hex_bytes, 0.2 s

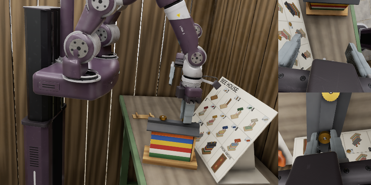R 202 380 921, 0 100 1, -19 -1 98, 24. L 209 304 1094, -11 88 -45, -97 1 25, 94. Base. Camera 555, 3 31 95, 100 -9 0

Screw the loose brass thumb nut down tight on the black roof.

80B800800802806807947800800800800800800000800800800
